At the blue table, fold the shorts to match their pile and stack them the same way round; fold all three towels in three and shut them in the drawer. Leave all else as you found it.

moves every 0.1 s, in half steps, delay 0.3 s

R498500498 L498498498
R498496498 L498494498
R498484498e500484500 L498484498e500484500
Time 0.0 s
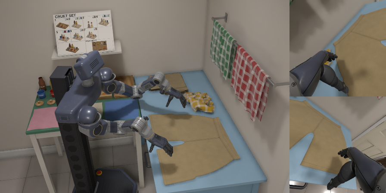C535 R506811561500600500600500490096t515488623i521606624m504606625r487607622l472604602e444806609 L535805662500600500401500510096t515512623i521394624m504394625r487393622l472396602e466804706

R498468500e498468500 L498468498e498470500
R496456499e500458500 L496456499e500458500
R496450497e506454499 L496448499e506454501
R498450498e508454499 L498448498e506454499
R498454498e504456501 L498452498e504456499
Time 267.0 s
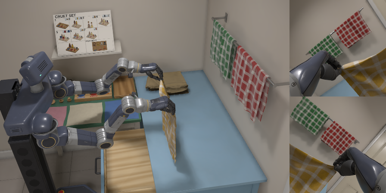C535 R520733555559579516576439520000t514542624i522552626m502550625r487547622l472549609e429772549 L509733634561579501421561498000t514459624i521446626m505451626r487453622l472451609e413764666

hold
hold
hold
hold
hold
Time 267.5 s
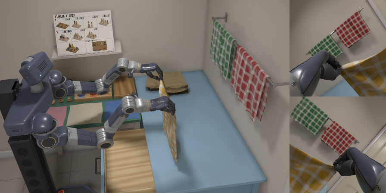C535 R520733555559579516576439520000t514542624i522552626m502550625r487547622l472549609e429772549 L509733634561579501421561498000t514459624i521446626m505451626r487453622l472451609e413764666

hold
hold
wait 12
R485498496 L486498498
R473498494500500502500 L472498496500502502500
R459498494499498504500e493504507 L459498492501502504500
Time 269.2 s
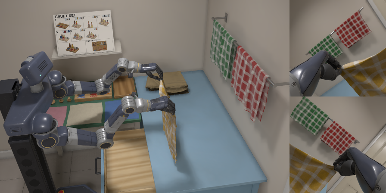C535 R520733555559579516576439520000t514542624i522551626m502550625r487547622l472549609e429772549 L509733634561579501421561498000t514459624i521446626m505451626r487453622l472451609e413764666

R451498492499498506500e493504509 L451500490501500506500
R449500490499500506500 L449500492499500506500
R451502490497500506500 L449500490499502506500
R453502491497498506500 L451500490501502506500
R453502491499498506500 L453502491501500506500
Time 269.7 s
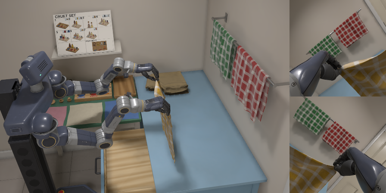C535 R512733553557581516578441521000t514542624i522552626m502550625r487547622l472549609e428774550 L501733632559580501420559499000t514459624i521446626m505451626r487453622l472451609e411765667

R453500491499498506500 L455502491501500508500
R453502493499498508500 L455502491499502508500e495496509
R455506493497498508500 L453504493499502508500e492496513
R455508493496498510500 L453508493501502508500
R453516493496498510500 L453516493500502510500
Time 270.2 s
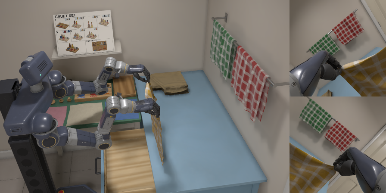C535 R498734551552584515581446523000t514542624i522552626m502550625r487547622l472549609e427775551 L487734630554584500416554500000t514459624i521446626m505451626r487453622l472451609e409766670

R453522491496498510500 L455524493500502510500
R457528491498498510500 L457528491500504510500
R461532492498498510500 L461530492500504512500
R468534495496496512500 L468532495500502512500
R478534497496496512500 L478534497500502510500
